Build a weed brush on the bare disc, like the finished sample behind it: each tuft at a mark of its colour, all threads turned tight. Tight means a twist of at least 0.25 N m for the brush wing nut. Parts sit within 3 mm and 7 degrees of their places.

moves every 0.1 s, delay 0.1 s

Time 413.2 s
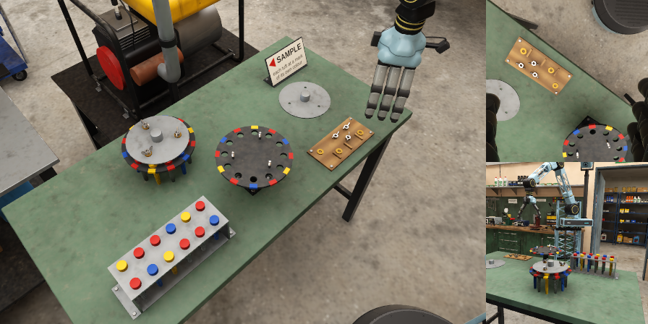C554 R590668429500600500477500403152t500408676i530590678m500590678r470590678e640536344

hold
Ri500503499r500503499
Ri500513494r500513494
Ri500521490r500521490
Ri500528482r500528482
Ri500521485r500521485
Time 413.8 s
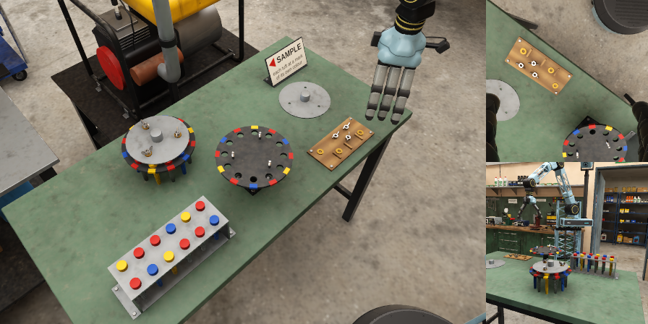C554 R590668429500600500477500403152t500407676i530614666m500590678r470614666e640536344

Ri500512490r500512490
hold
Ri500508494r500508494
Ri500507494r500507494
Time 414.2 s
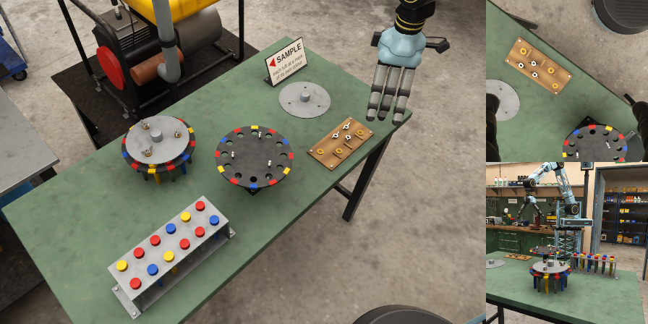C554 R590668429500600500477500403152t500407676i530621661m500590678r470621661e640536344

Ri500505496r500505496 B505500494
Ri500503497r500503497 B517500480
Ri500501499r500501499 B531499464
R498501502 B538499457
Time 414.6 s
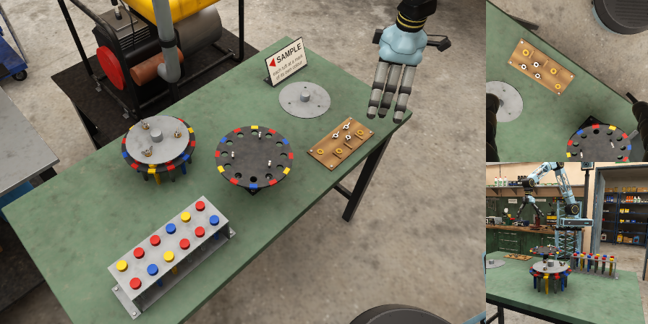C554 R592668436500600500470500405152t500407676i530624657m500590678r470624657e637536347

R500501501 B533499463
B519500478
hold
R501498498
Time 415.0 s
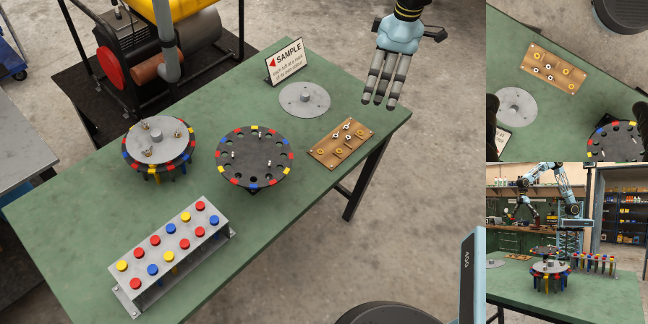C554 R594668441500600500465500406152t500407676i530625657m500590678r470625657e633536352

hold
hold
hold
R500500500
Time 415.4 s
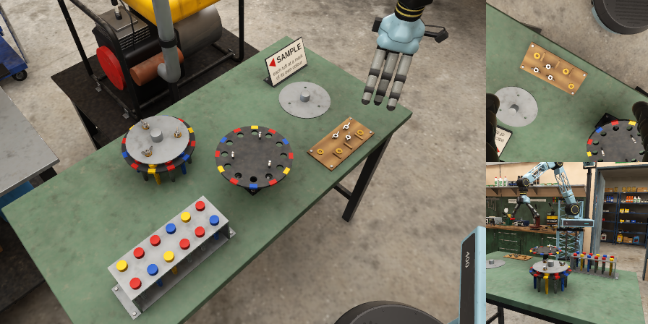C554 R594668441500600500465500406152t500407676i530625657m500590678r470625657e633536351

hold
hold
hold
R489504494500503500500t500501500m500499500
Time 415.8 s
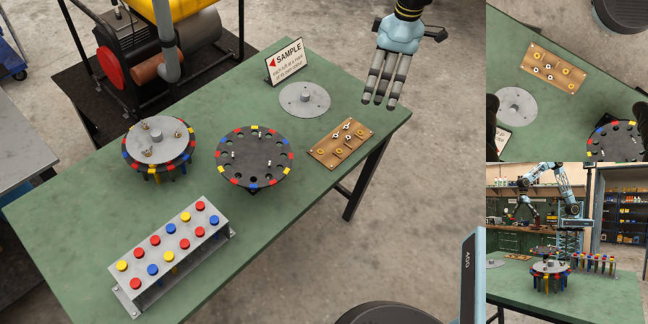C554 R593668441500600500465500406152t500407676i530625657m500590678r470625657e633536351

R476509487500507500500t500504500m500496500
R463514480500510500500t500508500m500492500
R458515478501511500500t500510500m500490500
R457516477500512500500t500511500m500490500
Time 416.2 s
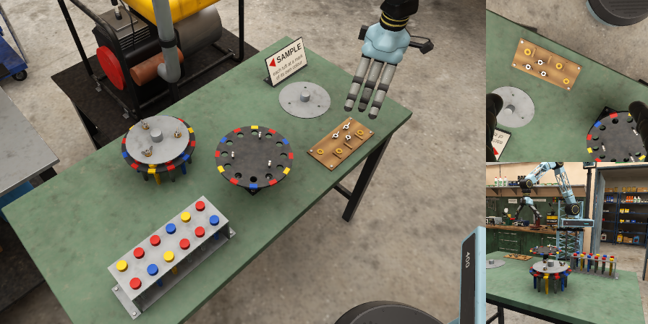C554 R581673434500600500454500411144t500415676i530625657m500582679r470625657e627536352

R457516477500512500500t500509499m500490499
R457516477500512500500t500508499m500490499
R456516477500512501500t500506499m500490499
R456516477500512501500t500506500m500489500
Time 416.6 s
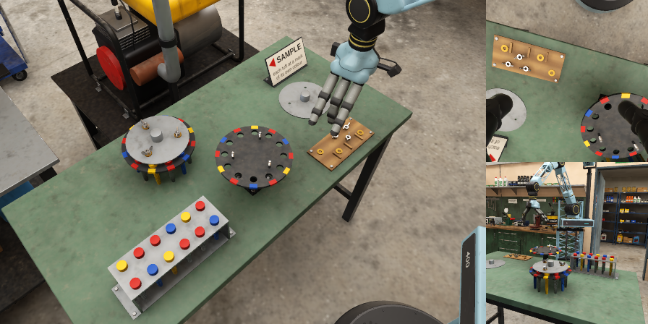C554 R563680425500600500439500421121t500425676i530625657m500569678r470625657e618538353

R457516477500512501500t500507500m500489500
R457516477500512501500t500508500m500488500
R457516476500512501500t500509500m500488500
R456516476500511500500t500509500m500488500
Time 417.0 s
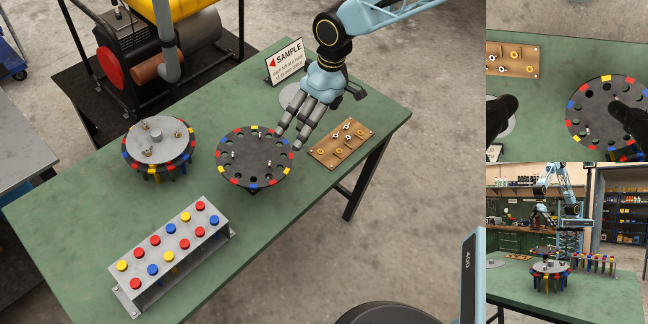C554 R543687415500600500425500434097t500434676i530625657m500554678r470625657e608541354

R456516477500511500500t500509500m500488497
R456516477500512501500t500509500m500488492
R457516477500512501500t500509500m500489487
R458516476500512500500t500509500m500490485
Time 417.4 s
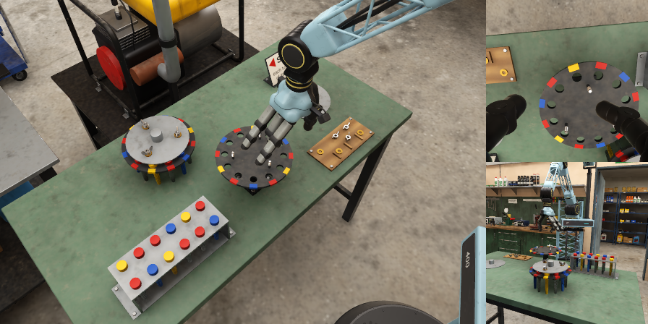C554 R528693407500600500416500446075t500442676i530625657m500540670r470625657e595545354

R456516477500512500500t500509500m500490490
R456516477500512501500t500510496m500496495
R457516477500512501500t500511491m500496499
R457516476500512501500t500512486m500496499
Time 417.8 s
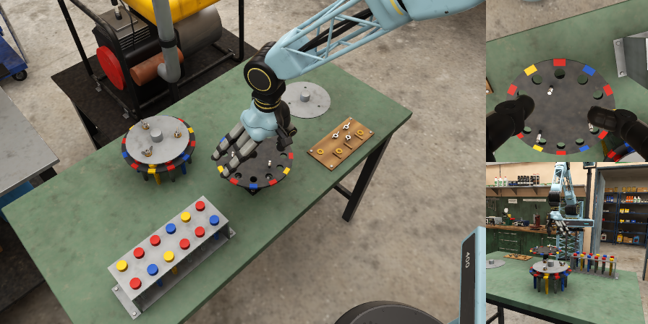C554 R508700396500600500407500464053t500456671i530625657m500532661r470625657e582551352

R456517476500512501500t500511485
R456517477501512501500t500510489
R457516477501511500500t500507497
R457516477500511500500t500500504i500497503m500492497r500497503
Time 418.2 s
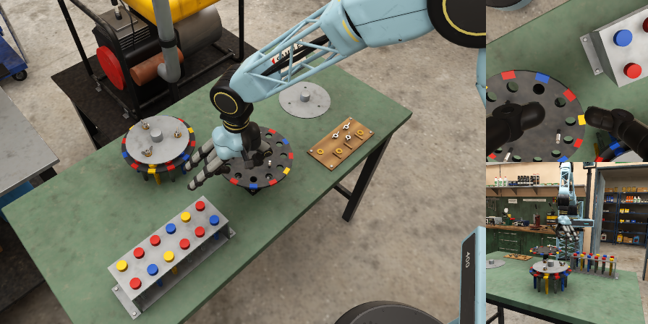C554 R490707387501600500402501480038t500467658i530625657m500529660r470625657e568558349

R457517477500512501500t500494504i500499500m500499500r500499500
R459520479500512501500t500498499m500501501
R462522480500510501500t500502497i500501499r500501499
R471520484500507501500
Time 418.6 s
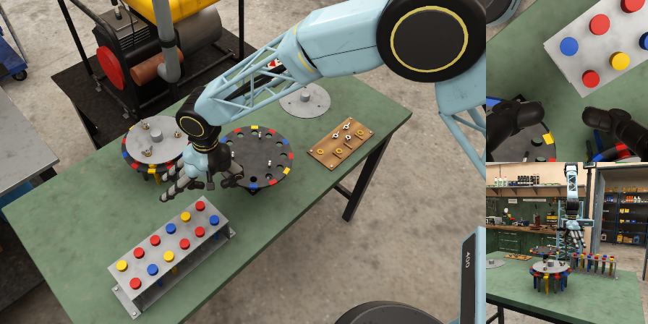C554 R475714380501600500400501494040t500464660i530620661m500528660r470620661e554567345

R481514490501505501500t500503498m500501500
R492506496t500502499
R497502498500501501500t500503499i500503497r500503497
hold
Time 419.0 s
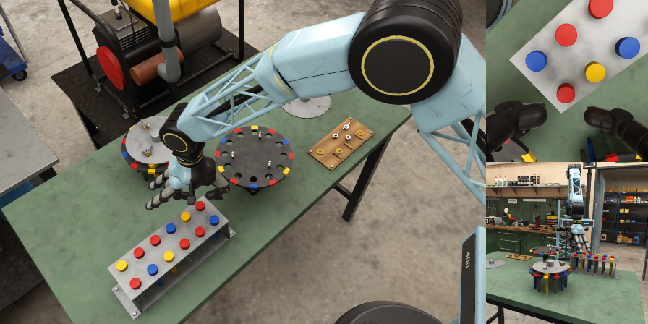C554 R470718377500600500400500499037t500468658i530623659m500528660r470623659e550571343

Rt500502500
Ri500503497r500503497
R501503500
R501511500
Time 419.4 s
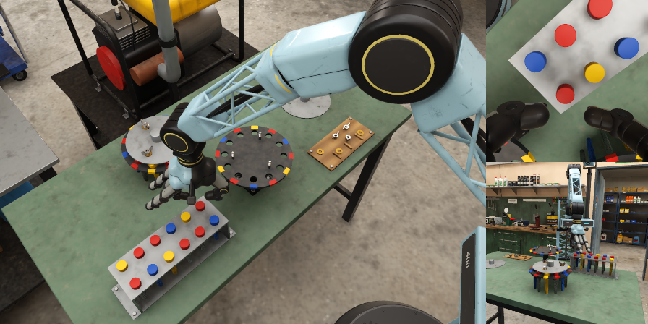C554 R470719377500600500400500499036t500469658i530622659m500529660r470622659e550571344

R501518499
R501523499
R502522499t500503500i500503498m500496500r500503497
R501517500t500507500m500493500
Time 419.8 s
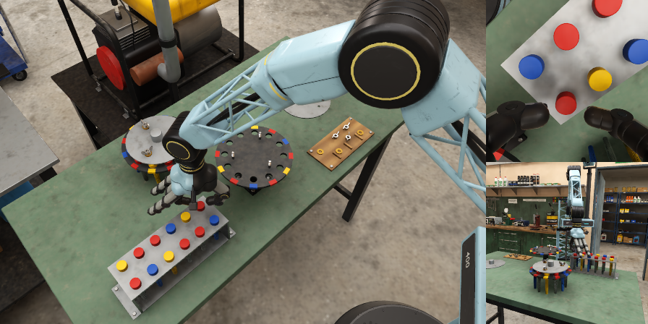C554 R471727377500600500400500499035t500469658i530622659m500528660r470622659e547576345

R500510500t500510500m500490500
R500505500t500501499i500501499m500498499r500503498
R500502500t500502498i500496503m500495497r500501499
Rt500504497i500493506m500491495r500497503
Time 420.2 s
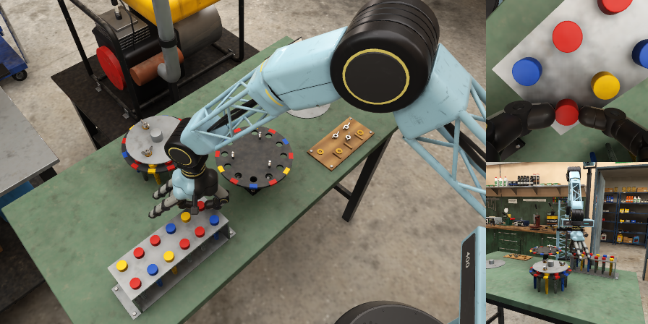C554 R471730377500600500400500499024t500475657i530622659m500522659r470623659e546577345

Rt500507496i500493506m500488494r500492506
Rt500506497i500492506
Rt500508497i500492506m500489495r500492506
R500498500i500492506r500492505
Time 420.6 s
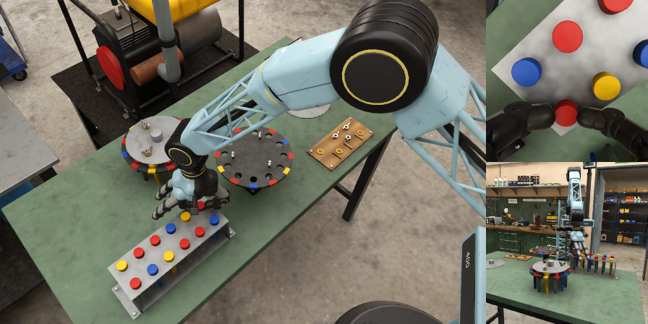C554 R471730377500600500400500499020t500476657i530613666m500520658r470614666e546577346

R500489500i500492505r500492505
R501476500i500492505m500488495r500492505
R501461500500499500500i500492505r500492505
R501450500500498500500i500492505r500492505
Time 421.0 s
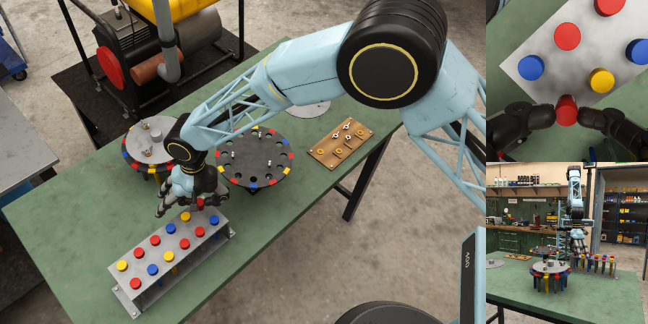C554 R471719377500600500400500498020t500476657i530604672m500520659r470604672e549572344

R500443500500496500500i500492504r500492504
R500441500500495499500
R503444508500494499500r500495502
R506451520500493499500i500497501r500496502
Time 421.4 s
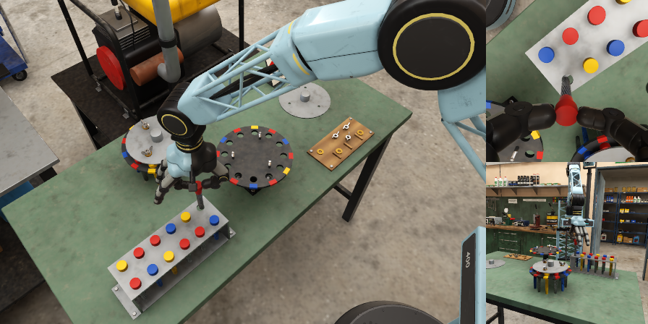C554 R471699377500600501400500492020t500476657i530597675m500520659r470597675e558561341

R512465535500493500500
R516482547499493500500
R518495553499494499500
R519500555500494499500
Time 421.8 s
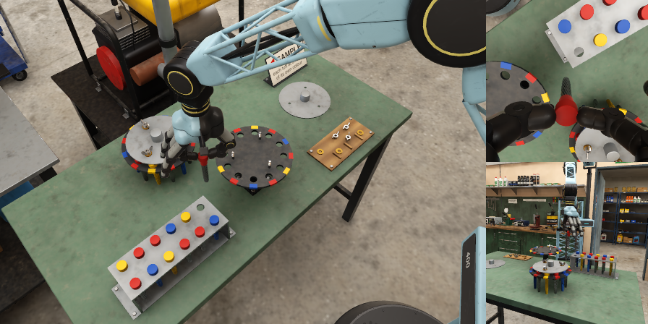C554 R478689397500600500402500481020t500476657i530595676m500520659r470594677e565559348

R519500554500495500500
R519499553500495500500
R516500546500495500500
R511500533
